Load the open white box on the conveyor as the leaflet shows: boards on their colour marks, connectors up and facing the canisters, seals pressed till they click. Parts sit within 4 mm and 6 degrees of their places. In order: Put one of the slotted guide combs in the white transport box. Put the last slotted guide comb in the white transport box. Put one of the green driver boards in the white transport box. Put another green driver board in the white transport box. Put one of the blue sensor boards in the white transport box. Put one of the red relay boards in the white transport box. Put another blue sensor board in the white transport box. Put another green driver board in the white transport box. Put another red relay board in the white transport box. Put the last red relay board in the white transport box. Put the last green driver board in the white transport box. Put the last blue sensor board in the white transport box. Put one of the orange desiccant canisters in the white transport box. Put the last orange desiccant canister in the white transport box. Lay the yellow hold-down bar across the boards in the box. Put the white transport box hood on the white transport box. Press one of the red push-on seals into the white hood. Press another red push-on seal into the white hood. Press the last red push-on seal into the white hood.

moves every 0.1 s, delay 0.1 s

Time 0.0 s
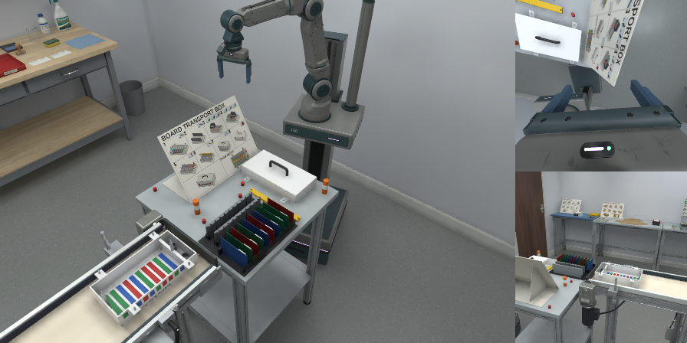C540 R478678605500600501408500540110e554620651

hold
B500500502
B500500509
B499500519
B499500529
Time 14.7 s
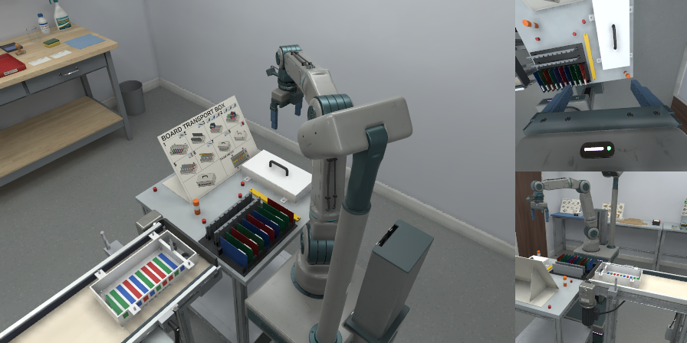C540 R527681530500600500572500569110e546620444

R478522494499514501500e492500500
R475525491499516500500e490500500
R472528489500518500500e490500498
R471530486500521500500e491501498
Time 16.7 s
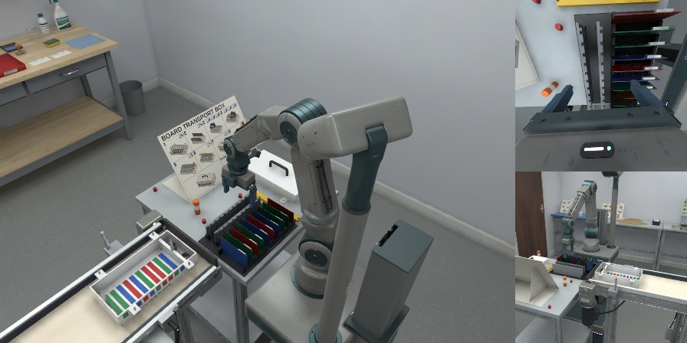C540 R486735489500600500577500436110e529620436

hold
R500500499
hold
hold
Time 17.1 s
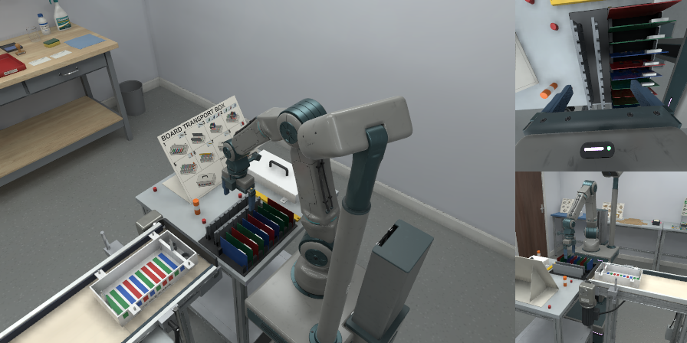C540 R486736488500600500575500434110e529620436

R500505501500500500477
R500510501500500500460
R499512500500500500468
R499512500500500500470
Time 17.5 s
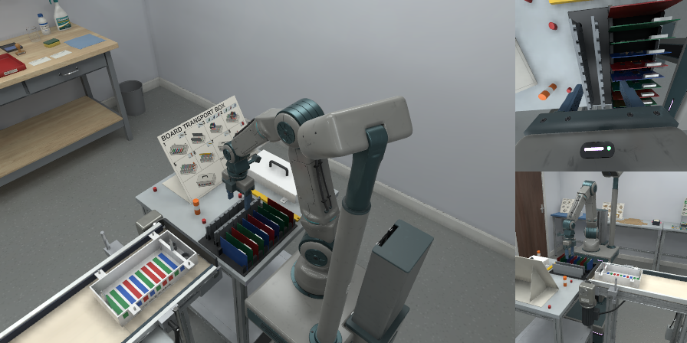C540 R486739488500600500575500434064e527621437

R499512501
R499514501500500500485
R499517501
R499520501
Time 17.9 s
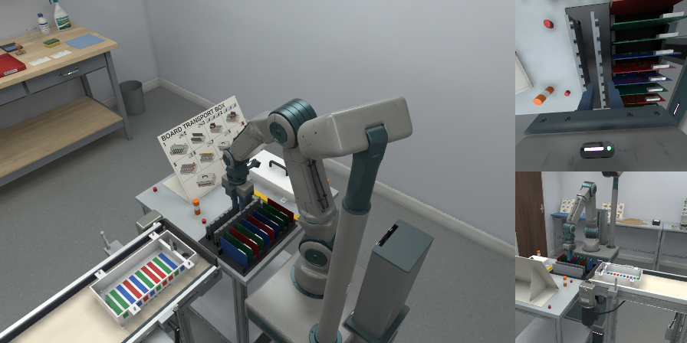C540 R485746488500600500575500434025e521623440

R500520500
R500518500
R500516500
R500514500
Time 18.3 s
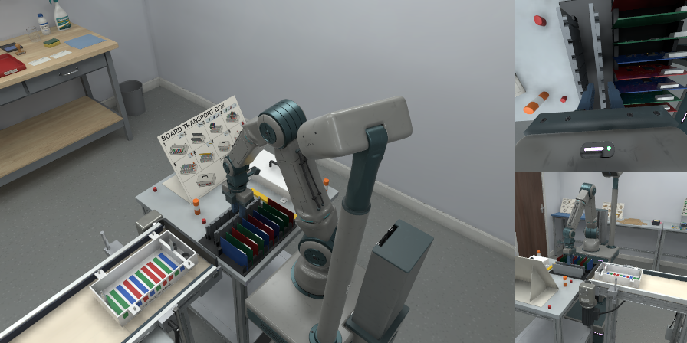C540 R485753488500600500575500434025e517625443

R500508500
hold
hold
R500500500500500500476
R500500500
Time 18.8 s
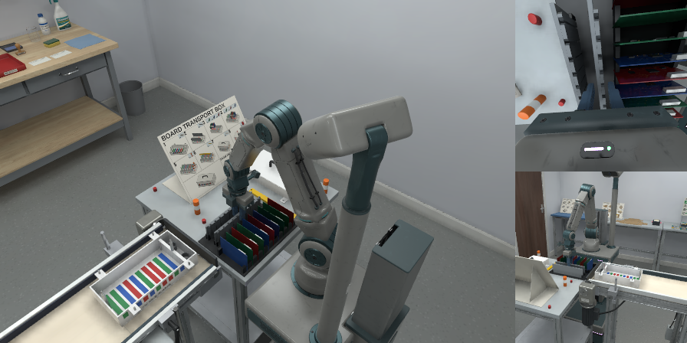C540 R485756488500600500575500434025e514626445

hold
hold
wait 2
R500488500
R500475500
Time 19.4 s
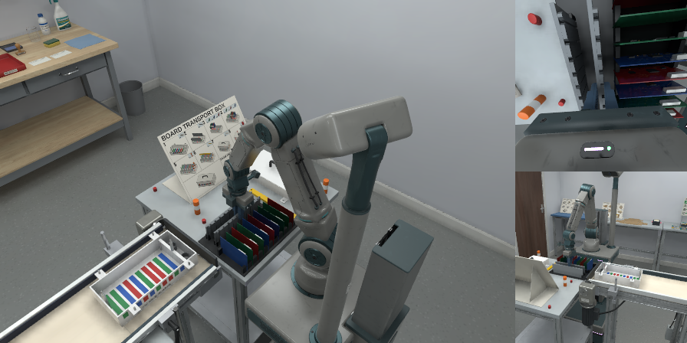C540 R485756488500600500575500434011e514626445

R500462499
R500453499500499500500
R497444495500494500500
R493440489500488500500
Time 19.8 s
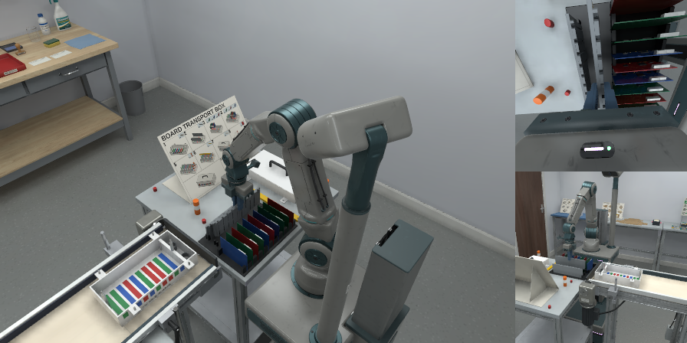C540 R485741488500600500575500434011e525622438

R487445481500480499500
R481456475500472499500
R478469472500468500500
R478480471499468500500
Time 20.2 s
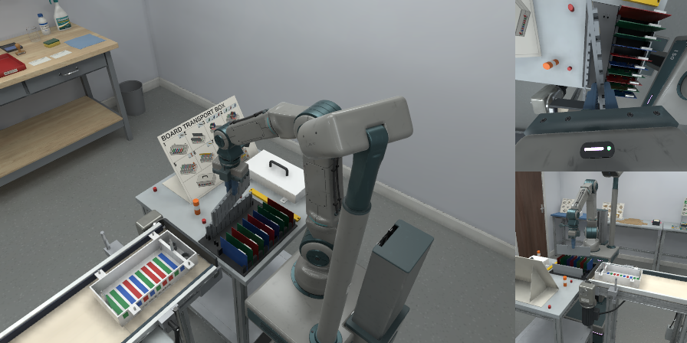C540 R478716479501600500593500465011e540618429

R479488471499468500500
R478492471500468500500
R478496471500467500500
R479499471500467500500
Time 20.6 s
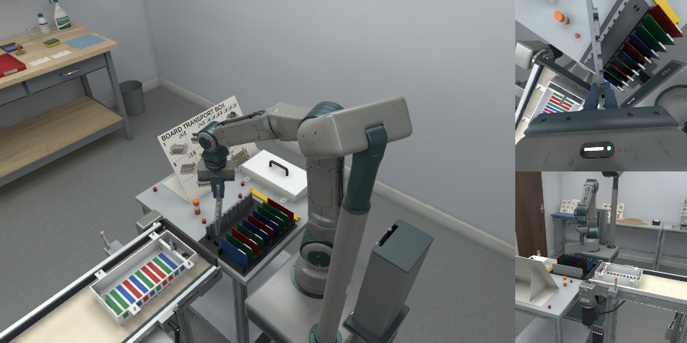C540 R470712468501600500600499507011e540618427

R478501471500468501500
R478501471500468501500
R479501471500468500500
R479501471500468500500
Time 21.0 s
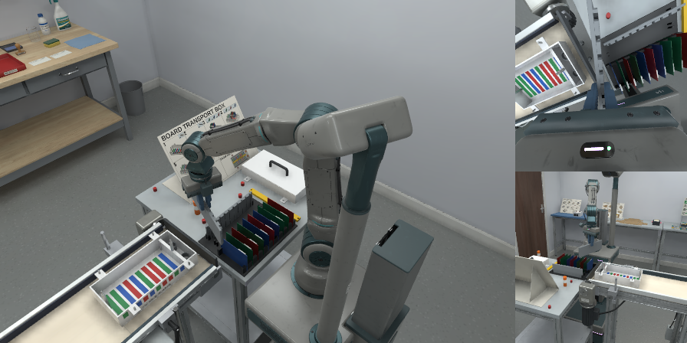C540 R459712454500600501581500559011e535618426

R479501471500468500500
R479501471500468500500
R478501471500468500500
R478501471499468500500
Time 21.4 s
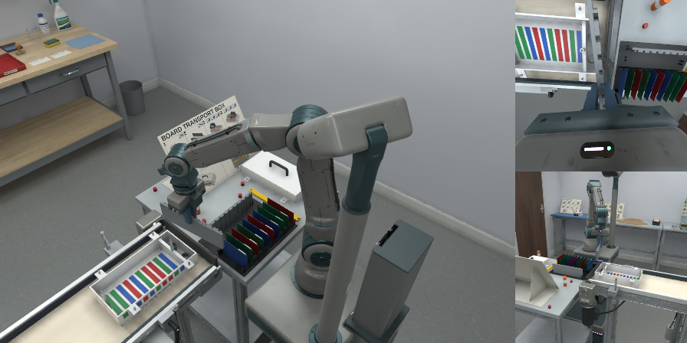C540 R451713443500600501549499587011e530619426

R479501471500468500500
R479501471500467500500
R479502471500467500500e482506493
R479503472500468500500
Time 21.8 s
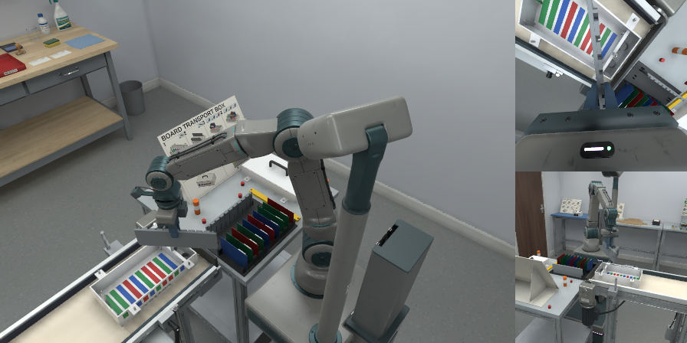C540 R441713430501600500501500600011e522621425

R479504471500468501500
R479505472500468501500
R479507472500469500500
R480510474500471500500
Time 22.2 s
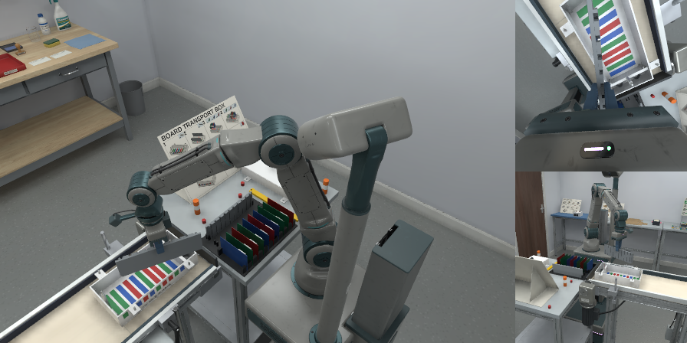C540 R431715417500600501453499588011e513624422

R485513481500478500500
R492515488499486500500
R497515495
R499513499500499501500
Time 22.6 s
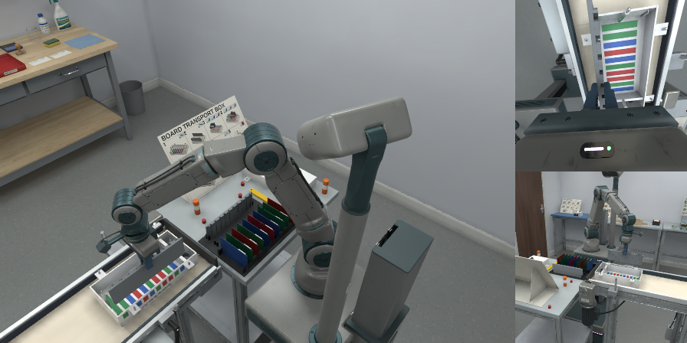C540 R425721409501600500426500567011e505628421

R500508500
R501502500500500500500
hold
hold
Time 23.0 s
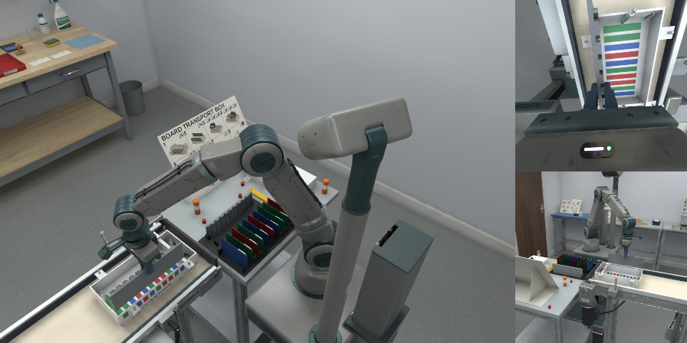C540 R424725408500600500425500566011e503629421

hold
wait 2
R499506502
R498513504
R498513503
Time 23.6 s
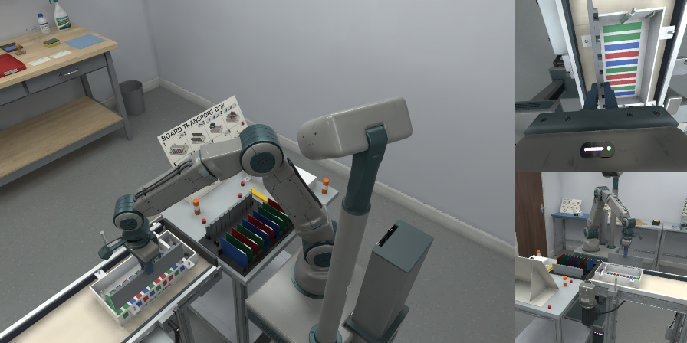C540 R424726409500600500425500566011e503629421

R499509501
R501507500
R501506499
R500505498
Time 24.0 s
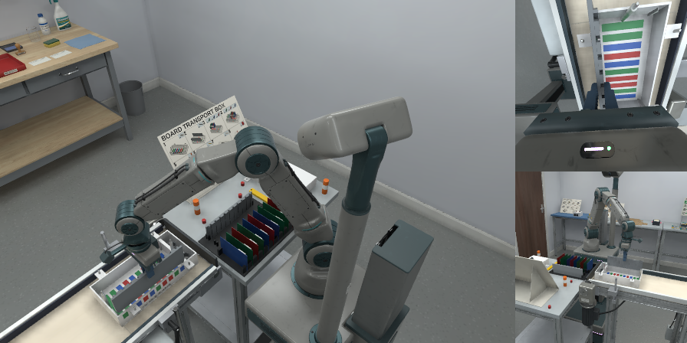C540 R424731409500600500425500566011e500631422

R500504498
R500505499
R500505500
R500503500
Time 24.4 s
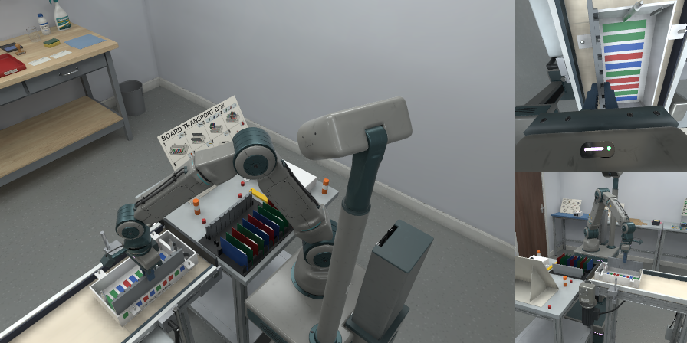C540 R424733409500600500425500566011e499631421

hold
R501499500
hold
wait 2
R500506500
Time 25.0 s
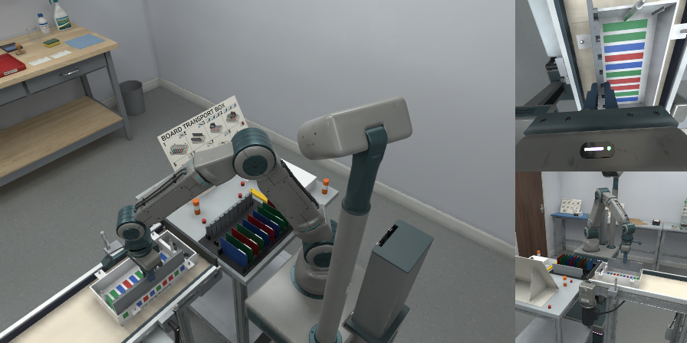C540 R424734409500600500425500566011e499631421

R500513500500500499500
R500516501
R500516501499500499500
R501512501
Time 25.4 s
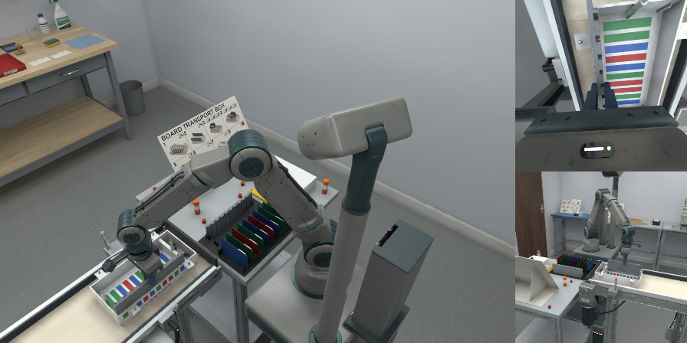C540 R424739409501600500425501566011e497633421

R500509500
R500505500
R500501500500500500511
hold
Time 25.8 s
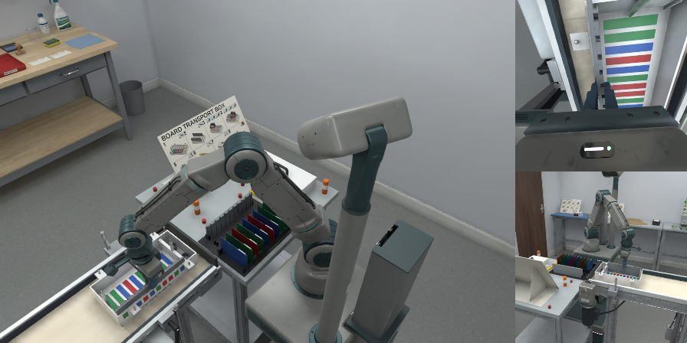C540 R424743409502600499425502566011e494634422

hold
hold
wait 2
R500491500
R501481500
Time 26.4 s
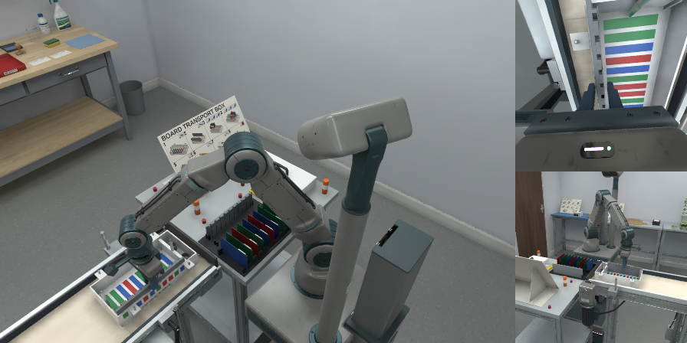C540 R424743409502600499425502566022e494634422

R501477501
R503477505
R510473517
R519470531
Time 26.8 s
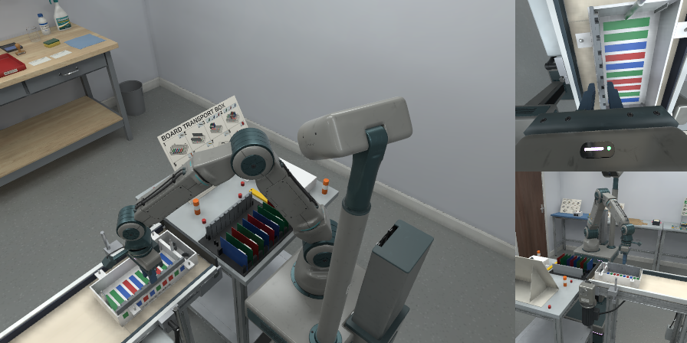C540 R424734409502600499425502566022e499631422

R528478546
R533491554501500500500
R534501557
R534506557
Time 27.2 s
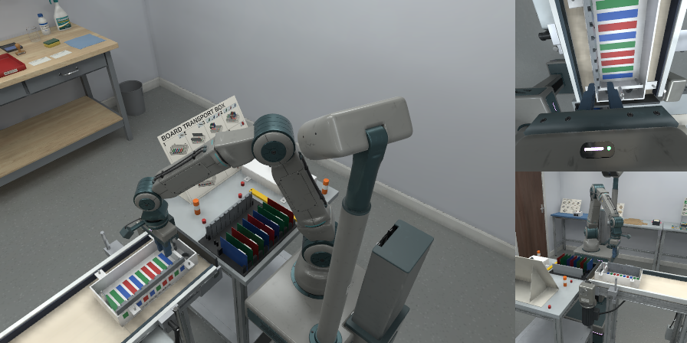C540 R435725428501600500425501566022e513625427

R534509558500500500500
R534510558
R535510557
R535510557501500500500
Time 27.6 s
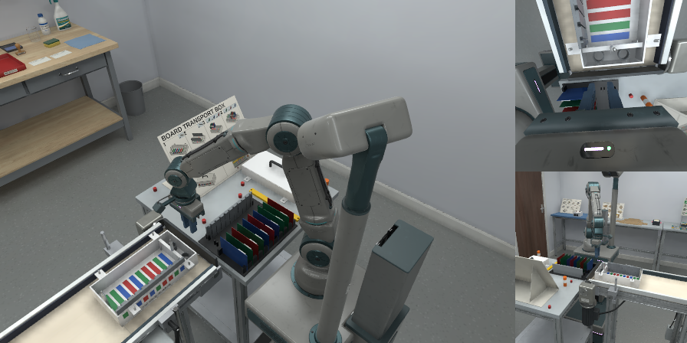C540 R453729456501600499425501566022e523622433

R533510556
R532510554501500500503
R530512550
R528515546
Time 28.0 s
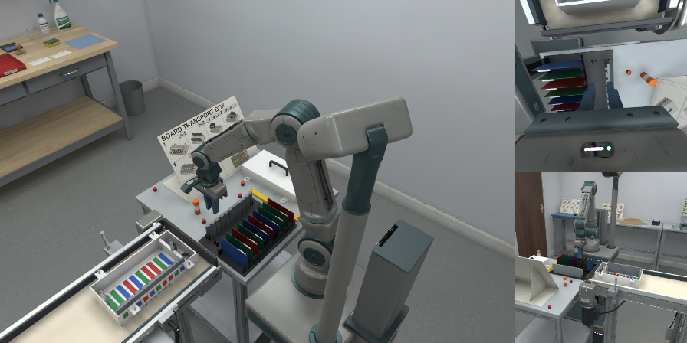C540 R466733477501600500425501566025e525622438

R523518539
R517520529e490506515
R509519516e490505511
R503515505e492504507
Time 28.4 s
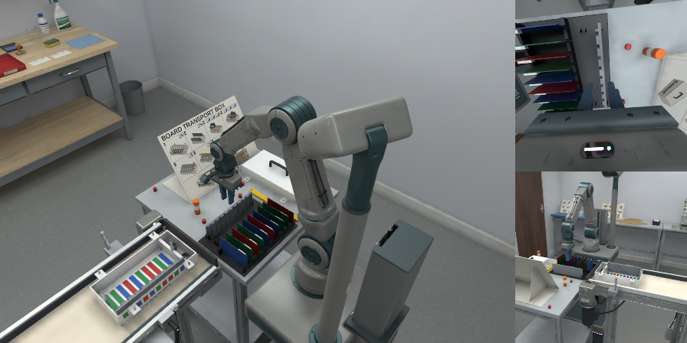C540 R476741494501600500425501566025e522624446

hold
R500502499500500501500
hold
hold
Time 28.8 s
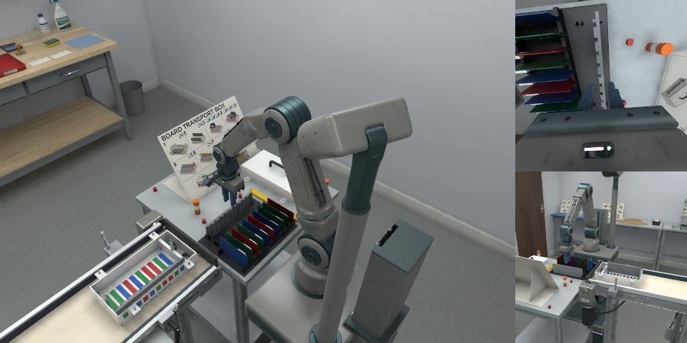C540 R477745495500600500425500566025e520625448

hold
hold
hold
R500509501500500499500
R499518502
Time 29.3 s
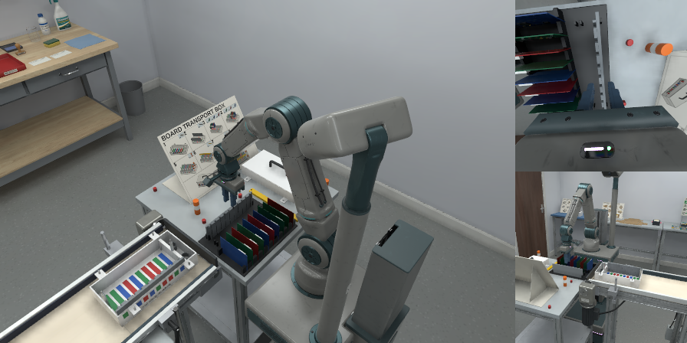C540 R477746495500600500425500566025e519626448

R499520502
R500517501
R501515500
R500514500
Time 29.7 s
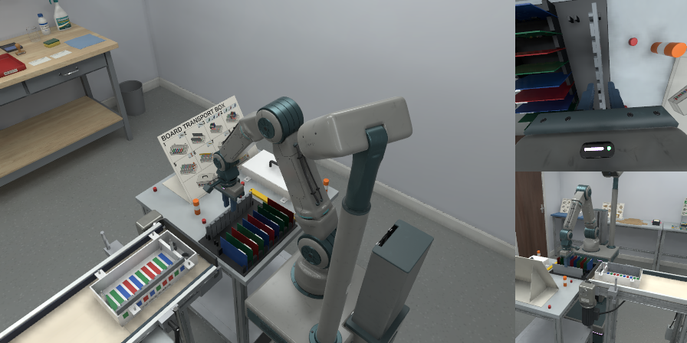C540 R477753495501600500425501566025e516628452

R500508500
hold
R500500500
R500500500500500500475
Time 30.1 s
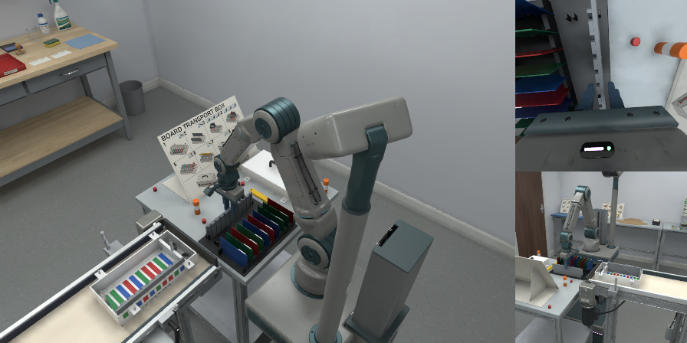C540 R477756495501600500425501566025e514629454

hold
hold
hold
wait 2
R500488500
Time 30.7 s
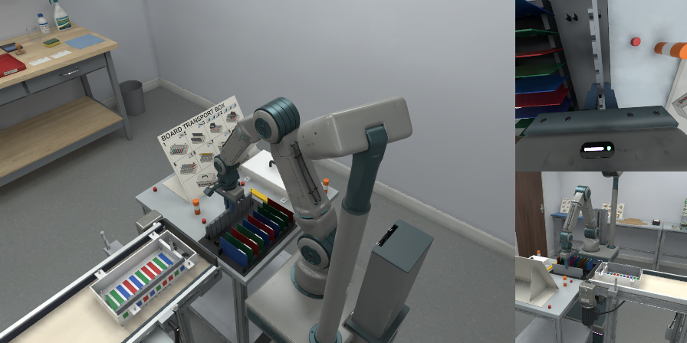C540 R477756495501600500425501566011e514629454

R500477500
R500474500
R500477500
R499474499
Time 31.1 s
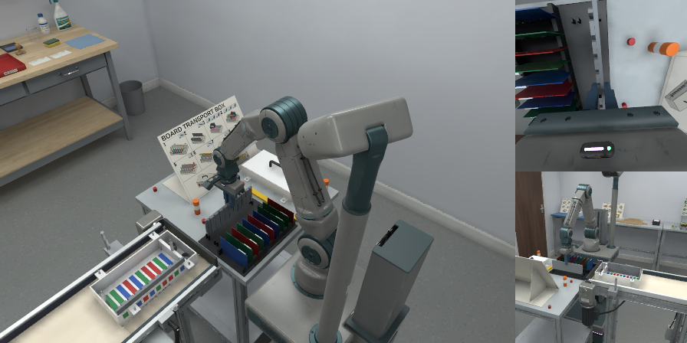C540 R477747495501600500425501566011e519626449

R496469496
R487460488
R477455480
R467459471
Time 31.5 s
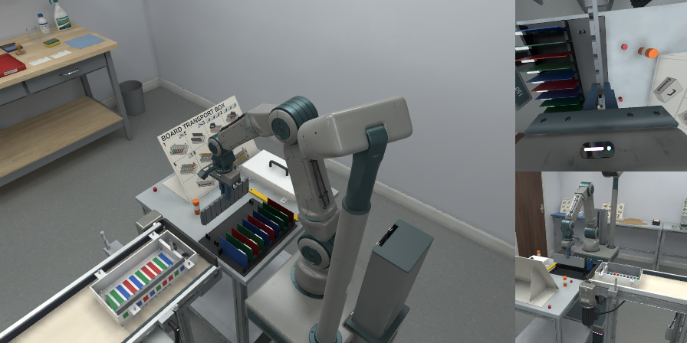C540 R473733492501600500425500566011e524623443

R460469465
R455479461
R453485458
R453489458
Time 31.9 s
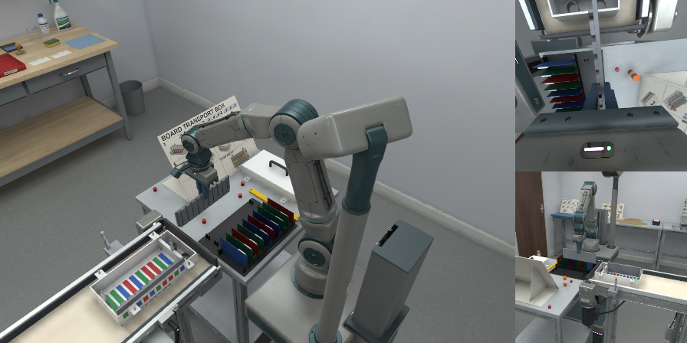C540 R452720474501600500425501566011e522622437

R452490458
R452491458
R452491458e471510492
R453492459
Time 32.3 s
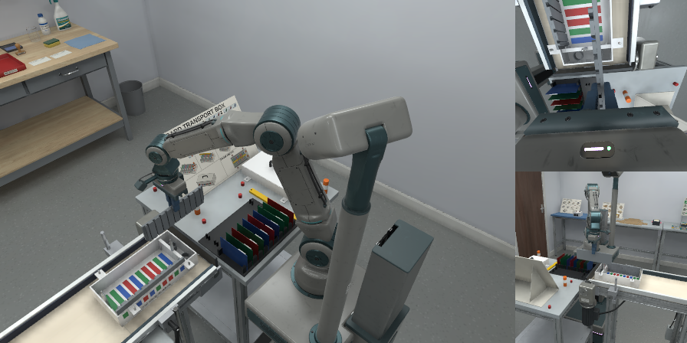C540 R433716458501600500425501566011e514625436

R454493459
R455495461
R457499463
R461506466
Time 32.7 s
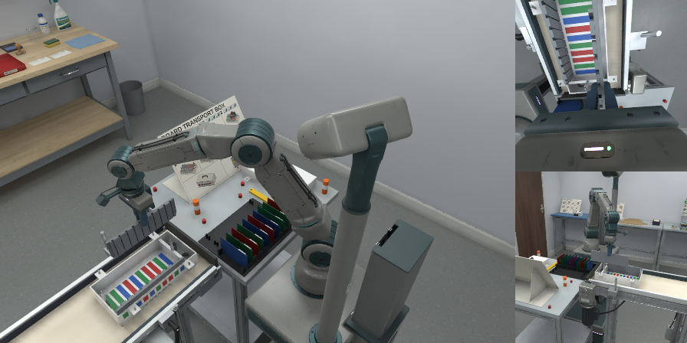C540 R413714441501600500425501566011e499631432

R467513471
R479518481
R489519491
R497517497
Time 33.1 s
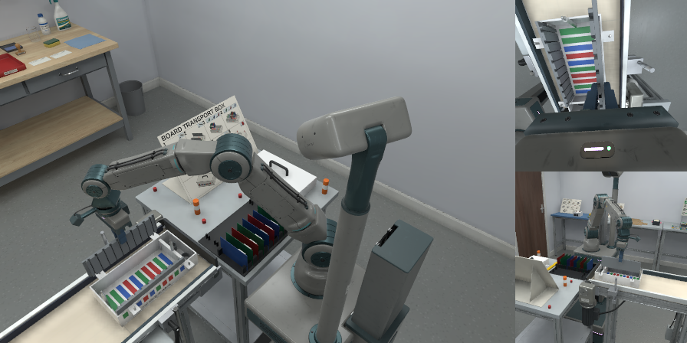C540 R401720430501600501425500566011e487640429

R500515500
R500508501
R500502501
hold
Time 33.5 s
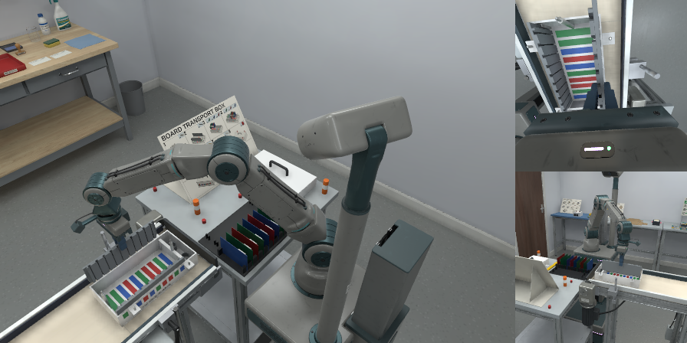C540 R400725430501600500425500566011e485642429

R501499500
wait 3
R501505500
R502511500
R502512500
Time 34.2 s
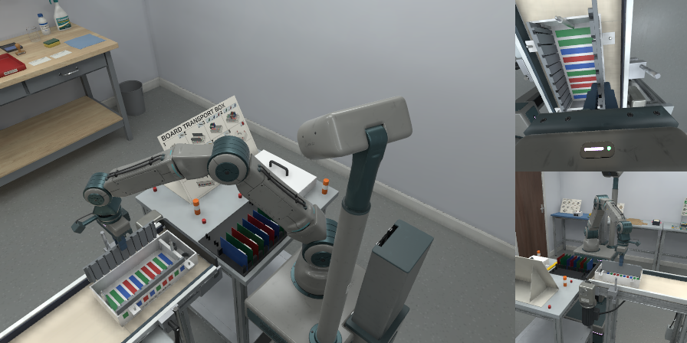C540 R400727430501600500425500566011e484642429

R500509500
R500507500
R499506500
R499505500
